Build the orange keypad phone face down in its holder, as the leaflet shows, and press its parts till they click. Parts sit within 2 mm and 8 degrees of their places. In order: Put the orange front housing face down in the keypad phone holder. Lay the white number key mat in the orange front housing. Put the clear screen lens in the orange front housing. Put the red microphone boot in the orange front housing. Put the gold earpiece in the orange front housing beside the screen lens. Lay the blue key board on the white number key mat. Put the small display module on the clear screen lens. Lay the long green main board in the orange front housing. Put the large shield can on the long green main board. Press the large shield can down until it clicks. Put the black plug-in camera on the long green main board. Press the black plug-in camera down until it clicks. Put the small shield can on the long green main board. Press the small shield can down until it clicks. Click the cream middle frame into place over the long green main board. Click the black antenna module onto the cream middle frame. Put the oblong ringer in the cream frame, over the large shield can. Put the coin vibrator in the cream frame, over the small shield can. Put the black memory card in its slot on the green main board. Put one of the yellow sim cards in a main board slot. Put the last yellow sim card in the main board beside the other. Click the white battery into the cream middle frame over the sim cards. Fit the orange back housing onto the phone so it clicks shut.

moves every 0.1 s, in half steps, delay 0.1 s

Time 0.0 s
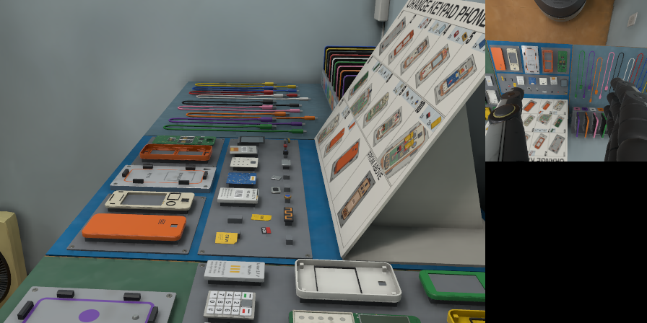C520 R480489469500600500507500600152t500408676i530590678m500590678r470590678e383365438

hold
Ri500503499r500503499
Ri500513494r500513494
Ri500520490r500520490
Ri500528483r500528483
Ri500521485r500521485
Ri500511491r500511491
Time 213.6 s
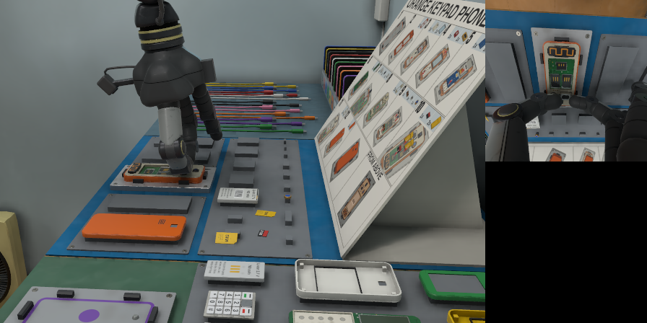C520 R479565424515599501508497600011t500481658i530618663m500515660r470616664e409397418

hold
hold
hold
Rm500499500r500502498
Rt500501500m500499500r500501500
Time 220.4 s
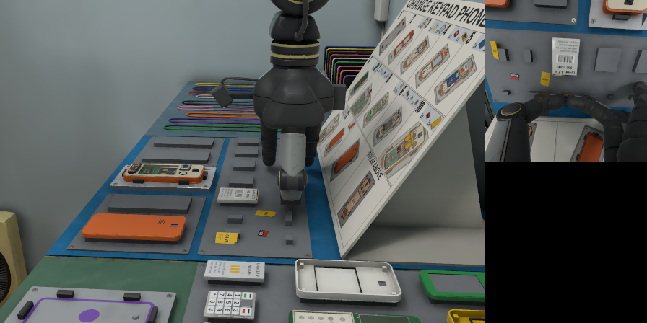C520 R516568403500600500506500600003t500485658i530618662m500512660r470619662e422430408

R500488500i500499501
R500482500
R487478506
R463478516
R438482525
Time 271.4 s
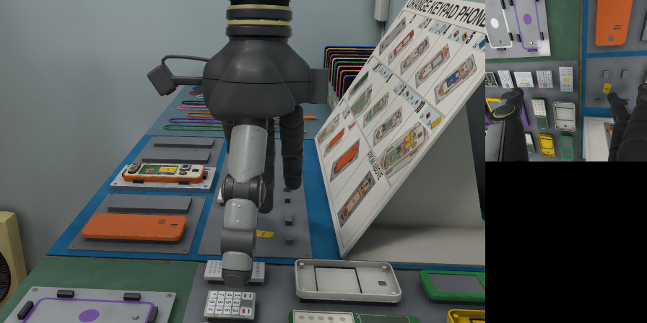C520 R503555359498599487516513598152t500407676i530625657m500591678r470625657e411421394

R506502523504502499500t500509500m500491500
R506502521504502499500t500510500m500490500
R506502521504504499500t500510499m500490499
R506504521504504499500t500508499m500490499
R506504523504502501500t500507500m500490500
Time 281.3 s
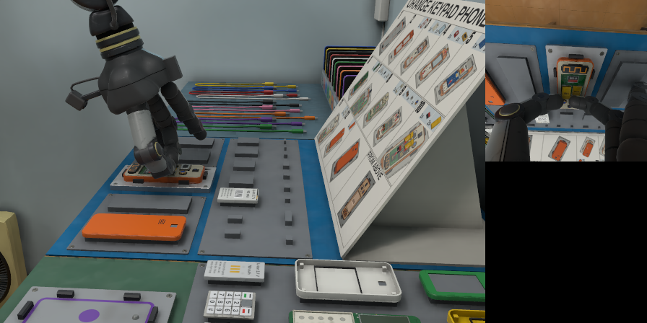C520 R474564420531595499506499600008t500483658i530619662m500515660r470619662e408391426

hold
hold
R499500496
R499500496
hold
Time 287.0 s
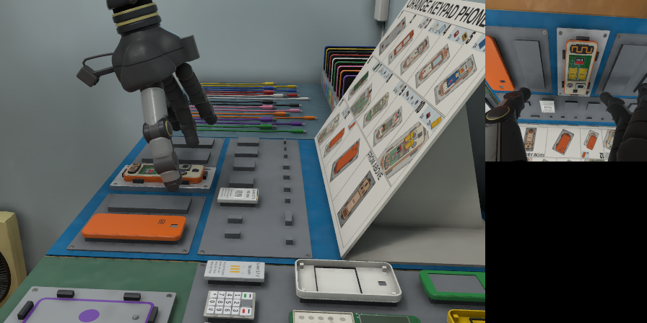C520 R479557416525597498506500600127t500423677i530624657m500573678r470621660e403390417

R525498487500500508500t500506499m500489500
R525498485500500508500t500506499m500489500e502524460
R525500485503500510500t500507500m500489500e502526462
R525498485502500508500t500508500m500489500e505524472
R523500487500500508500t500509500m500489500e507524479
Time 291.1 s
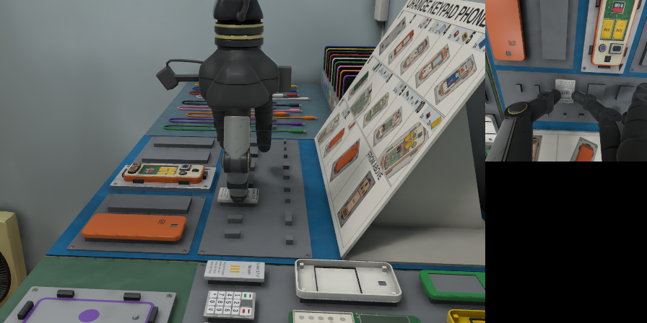C520 R499562404500600500506500600017t500479676i530623658m500519678r470620661e413415402

Rt500501500m500499500
Rt500502499i500500499m500496499r500503497
Ri500497502r500501499
Ri500496503m500496498r500499500
Ri500498501r500499500
Ri500501499
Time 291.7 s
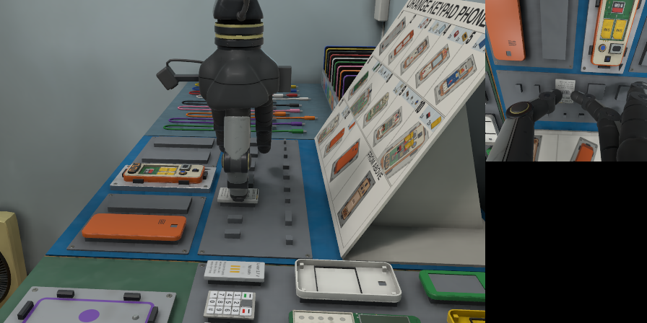C520 R499562404500600500506500600015t500481676i530615665m500519678r470616664e413415402

Ri500503498r500502498
hold
R500496500
R500492500
R500484500
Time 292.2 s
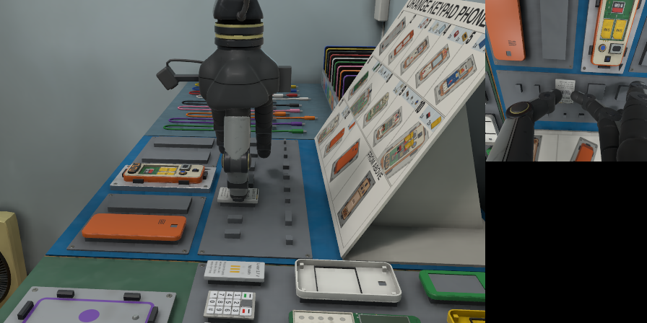C520 R499562404500600500506500600015t500480676i530616664m500519678r470611668e413414402

R495480504
R475478515
R452480530
R430486546499500498500
R414494557
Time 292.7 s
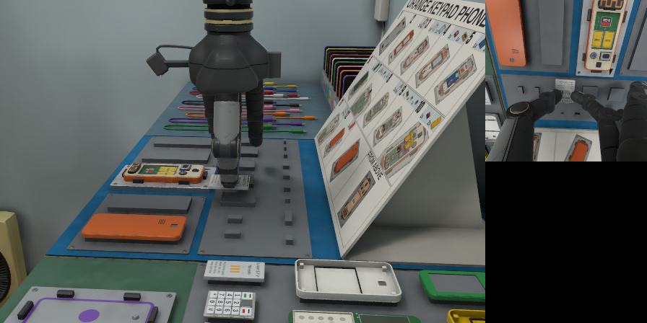C520 R492557408500600500506500600015t500480676i530616664m500518678r470611668e409405405

R405498561
R406498557500500500500
R425502545
R449504533
R474508518
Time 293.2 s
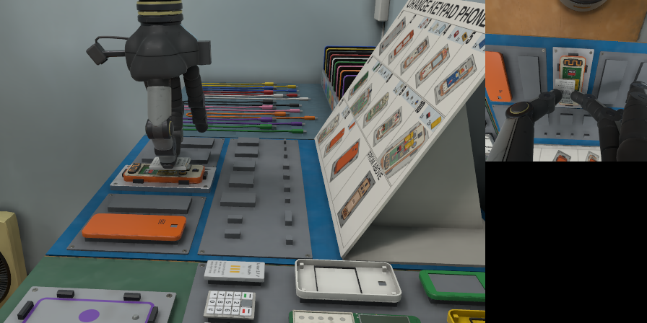C520 R471557422502600500506500600015t500480676i530616664m500518678r470611668e403392413

R488510508
R497510503500500500500
R500506500
hold
hold
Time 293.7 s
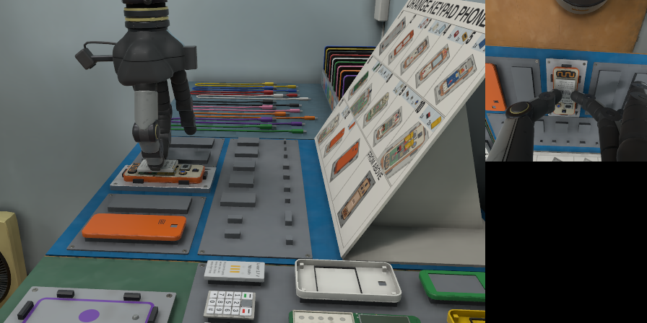C520 R468559423502600500506500600015t500480676i530616664m500518678r470611668e404392413

R500500500
hold
hold
R500500500
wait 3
R501500502
R501500504498498501500
hold
R500500500
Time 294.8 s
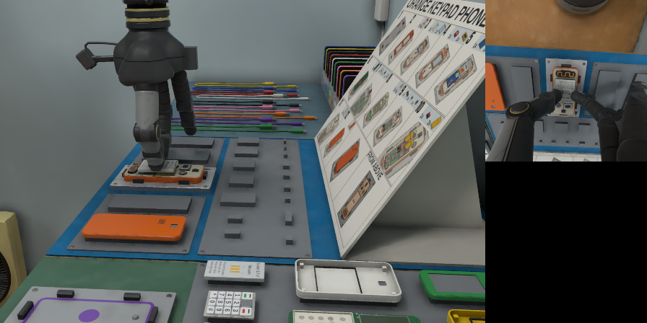C520 R469559424502600499505501600015t500480676i530616664m500518678r470611668e405393414

hold
R499502498
R500502500
hold
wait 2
R500504500
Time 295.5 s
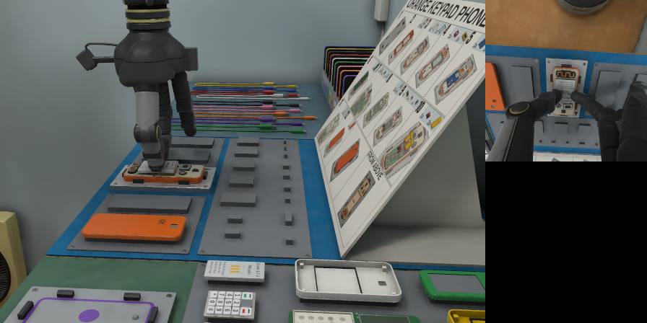C520 R469559423502600499505501600015t500480676i530616664m500518678r470611668e405393414

R500508500
R500512500
R500514500
R500518500
R500518500
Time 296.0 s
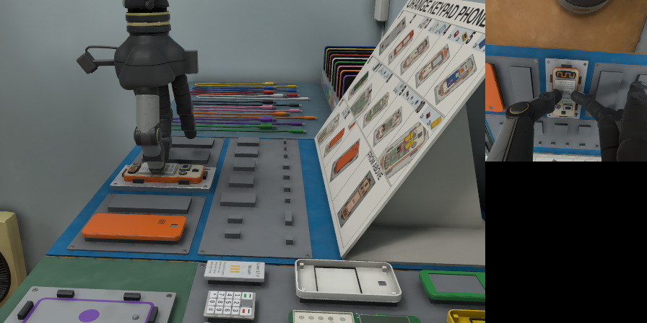C520 R469561423502600499505501600015t500480676i530616664m500519677r470611668e406394414

R500518500
R500518500
R500520500
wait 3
R500518500m500496500r500506495
R500514500t500499500i500504497m500498500r500508494
R500506500t500496501i500505496m500501501r500507495
R498500501t500495501i500505495m500502501r500513489
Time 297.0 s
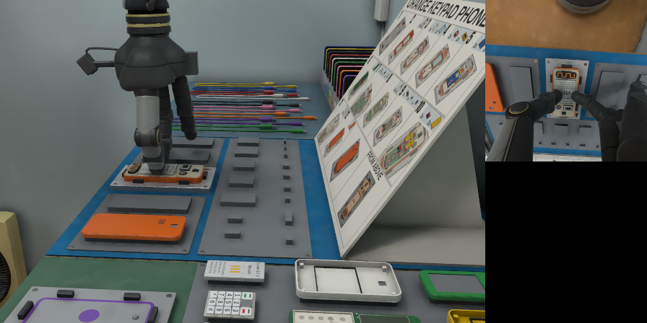C520 R469561423502600499505501600015t500481675i530618663m500519677r470614666e406394414

R498492501t500495501i500505495m500503501r500509492
R500486500t500495501i500505496m500503501
R500484500t500498500i500503497
R500488500i500505496
hold
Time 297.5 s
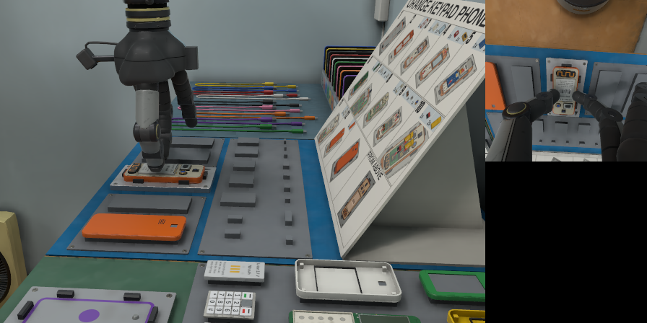C520 R469559423502600499505501600023t500476676i530622659m500522678r470624657e404392414

R500498500
hold
hold
R499498480t500496500m500504500
R499498457t500493500m500507500
R499498428501502502500t500494500
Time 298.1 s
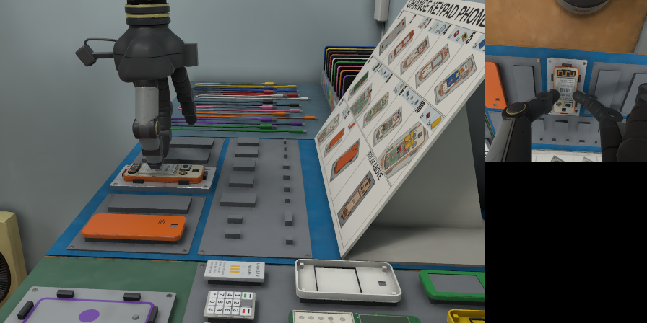C520 R469558422502600499505501600024t500475676i530625657m500523678r470625657e404392413

R500496409
R499496399502502501500m500501500
R497496397
R497498397
R498496403
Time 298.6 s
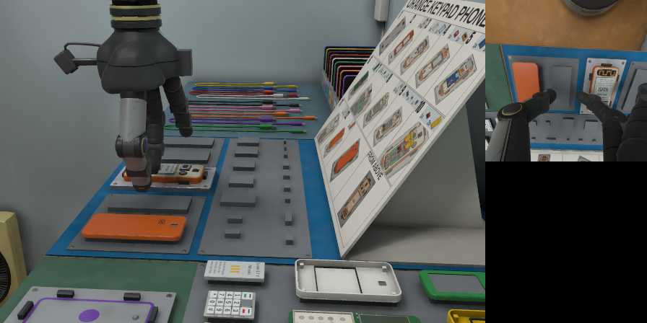C520 R468557400500600500507500600036t500470676i530625657m500528678r470625657e398395399

R500496423
R498498449501500502500
R501500473
R500500485
hold
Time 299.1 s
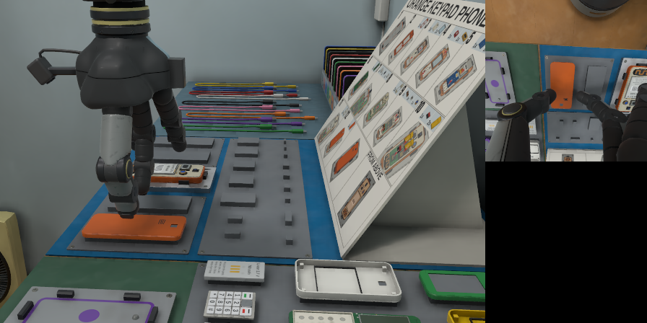C520 R468556383500600501507499600036t500469676i530625657m500528678r470625657e393399389

R499498496
R499500498
hold
hold
hold
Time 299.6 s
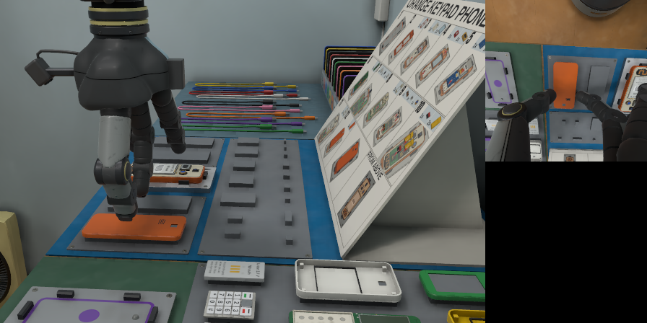C520 R468556382500600501507500600036t500469676i530625657m500528678r470625657e393399389

hold
R500508500
R500518500500502500500
R500524500
R500522500
R500518500
R501512502
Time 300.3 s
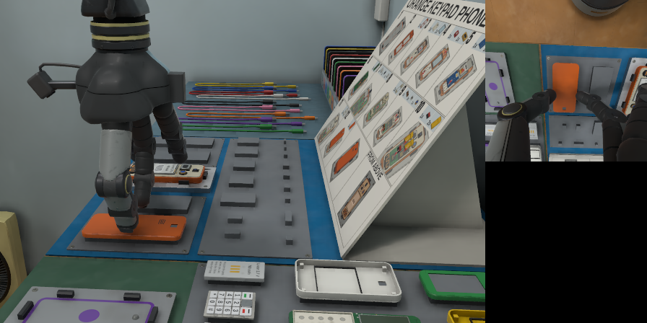C520 R468561381499600501507500600036t500469676i530625657m500528678r470625657e395402388

R501506502
R501502502
R500502500
hold
hold
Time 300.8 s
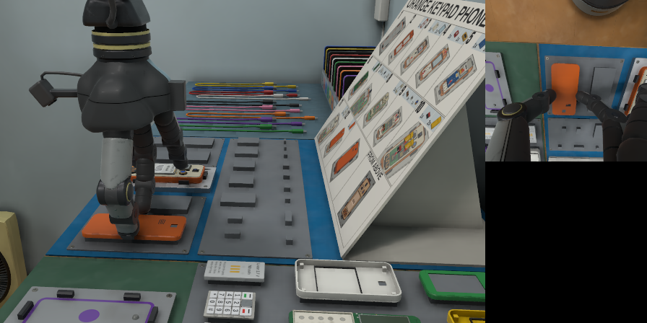C520 R468562382500600500507500600036t500469676i530625657m500528678r470625657e396403388

hold
Rt500503500m500496500
Rt500505500m500495500
Rm500495500
Rt500505500m500495500
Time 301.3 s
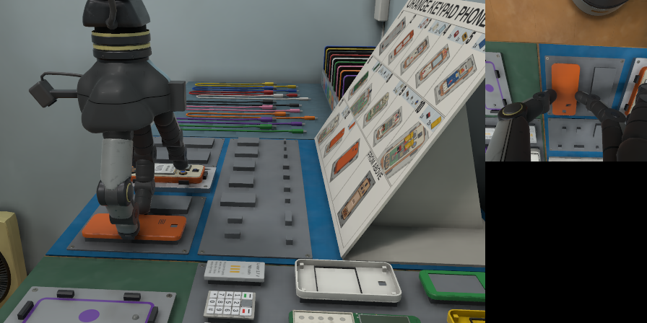C520 R468562382500600500507500600030t500472676i530625657m500526678r470625657e396403388

Rt500501500m500499500
Rt500502499i500497502m500495498r500498502
Rt500504498i500493506m500492497r500493506
Ri500493506r500493506
Rt500504499i500492506r500492506
Ri500492506r500492506
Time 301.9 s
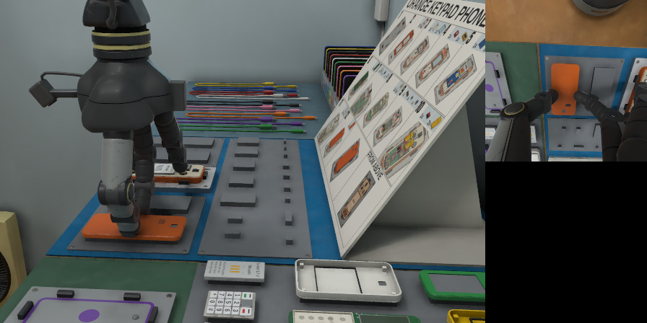C520 R468562382500600501507499600028t500473676i530619662m500524678r470619661e396403388

Ri500492506r500492506
Ri500492505r500492505
Ri500493505r500492505
R500498500
R500496500i500495503r500493504
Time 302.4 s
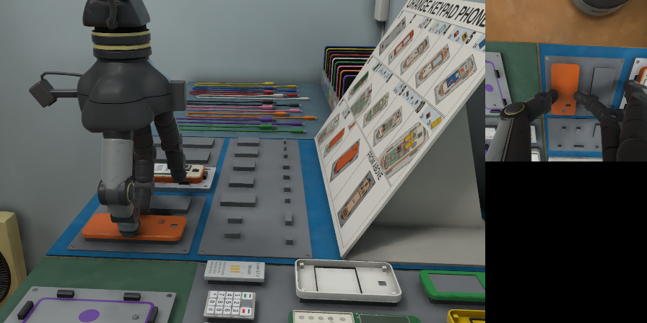C520 R468562382500600501507500600028t500473676i530607671m500524678r470607670e396402388

R500488500i500499500
R500480500
R500476515i500499500r500498501
R502476537i500496502
R503482565
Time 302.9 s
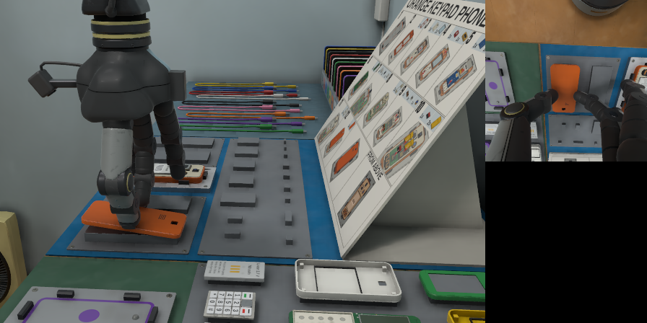C520 R468559382500600501507500600028t500473676i530604672m500524678r470601674e395400389

R506490583
R505496594
R506500598
R506500598
R508500595502498499500
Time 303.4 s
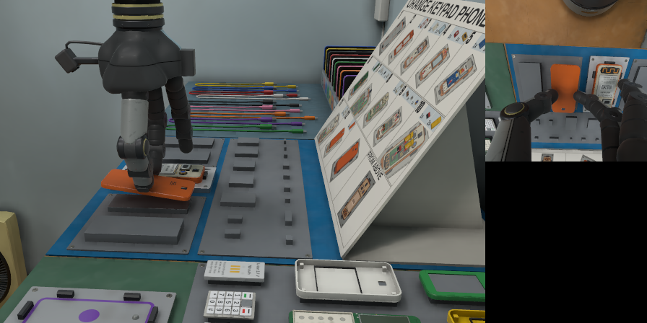C520 R470556406500600500508500600028t500473676i530601673m500524678r470600674e400394404

R507500585
R504502567
R502506545
R502510522
R500510506
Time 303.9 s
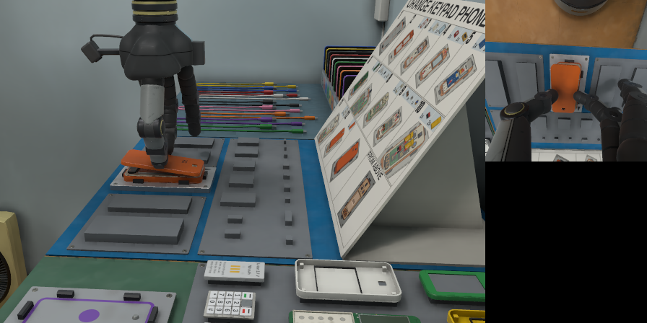C520 R471557422500600501507499600028t500473676i530601673m500524678r470600674e404393412

R500508500
hold
hold
hold
hold
hold
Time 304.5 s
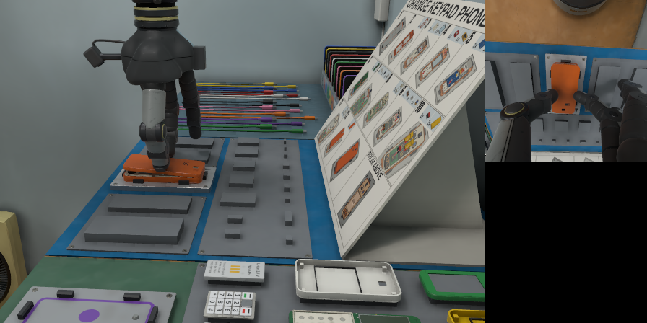C520 R471559423500600501507499600028t500473676i530601673m500524678r470600674e405394412

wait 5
R500502500497500497500
R502504501496500495500
hold
hold
hold
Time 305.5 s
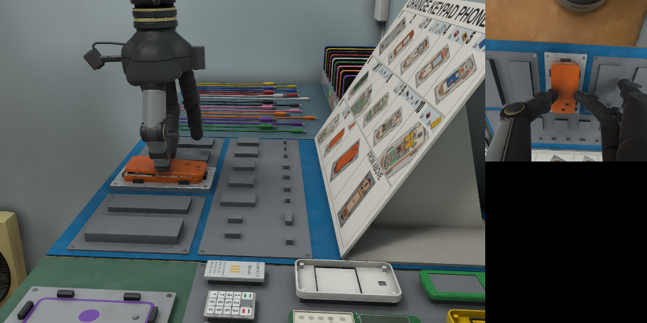C520 R471559424502600499507500600028t500473676i530601674m500524678r470600674e405394414

hold
hold
R500506500
R500510500
R500514500
R500516500
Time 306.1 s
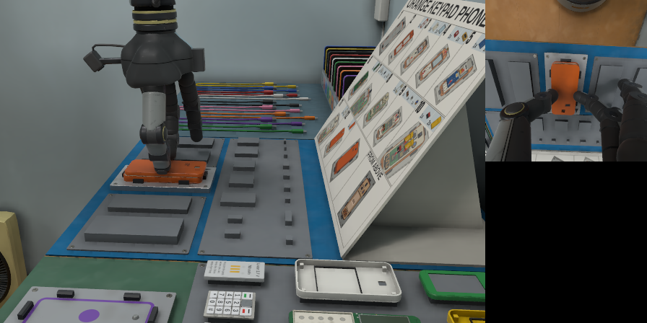C520 R471560424502600499507500600028t500473676i530601674m500524678r470600674e406394414

R500522500
R500526500
R499530498500500500500
R500534500
R500536500
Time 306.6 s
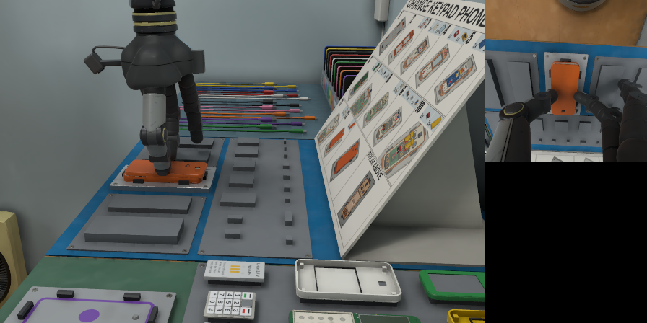C520 R471560423503600499507501600028t500473675i530601674m500525676r470600674e407395415

hold
hold
hold
R500538500
hold
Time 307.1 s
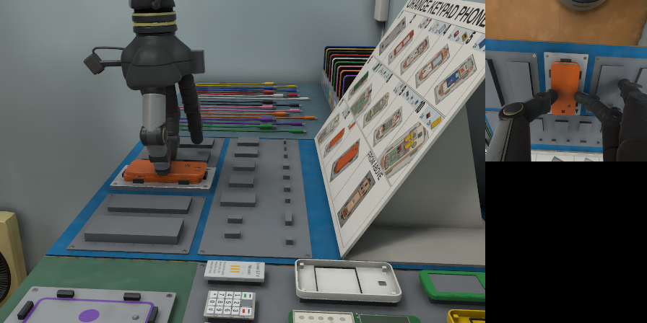C520 R471561423503600498507501600028t500473675i530601674m500525676r470600674e407395415

R500540500
hold
hold
hold
hold
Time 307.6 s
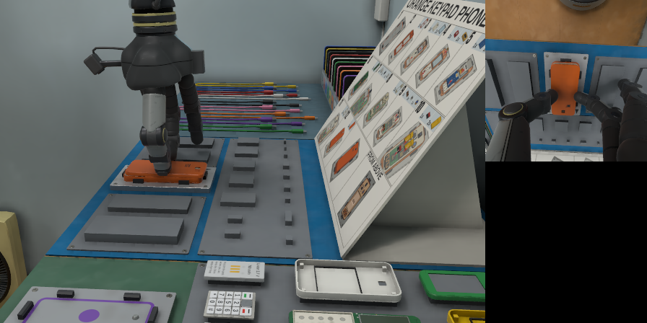C520 R471561424503600498507502600029t500473675i530601674m500525676r470600674e407395416

R499538498t500504500i500501499m500493500r500501499
R499534498t500501500i500510494m500497501r500510494
R499526498t500498501i500518488m500502502r500516490
R500518500t500496501i500519487m500504502r500516489
R500510500i500515489m500504503r500514489
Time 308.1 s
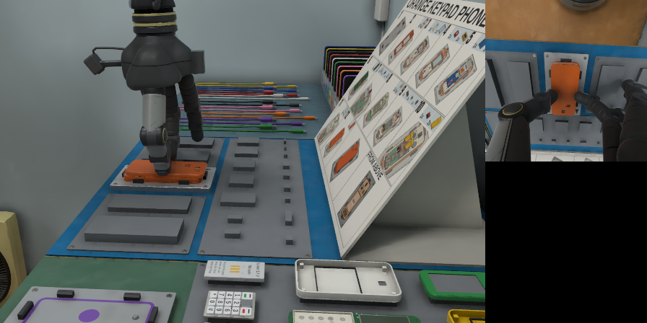C520 R471561423503600499507501600029t500473674i530613666m500525676r470612667e406395415

R500504500t500495502m500505503r500510492
R500500500t500495502m500506503
R500498500t500494502m500507503r500503498
R500498500m500503501
Rt500499500m500499499
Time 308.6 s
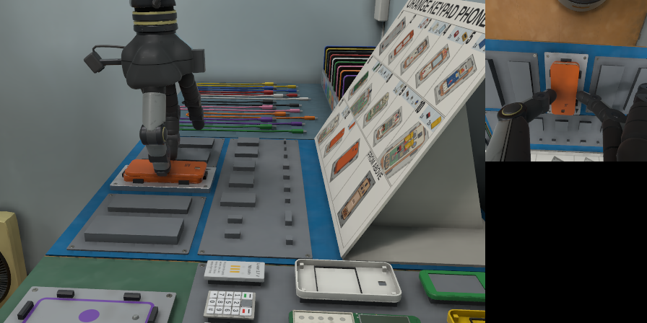C520 R471560423502600499507501600038t500469676i530625657m500530679r470624657e406394415

Rt500501500
Rt500502499m500498499
hold
hold
R500496500
R500490500
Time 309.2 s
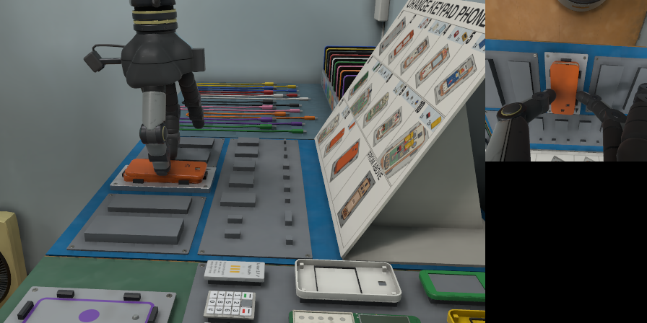C520 R471560423502600499507501600037t500469676i530625657m500529678r470624657e406394414

R500486500
R500488500
hold
R499498498
hold
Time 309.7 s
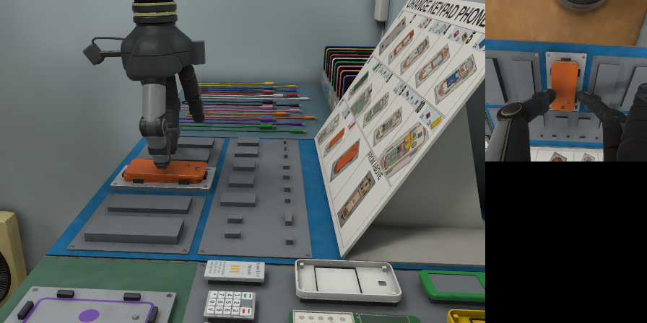C520 R471557423503600499507501600037t500469676i530625657m500529678r470624657e404392414

hold
Rt500498500m500501500
Rt500495500m500505500
Rt500492500m500508500
Rt500489500m500511500
Rt500488500m500511500
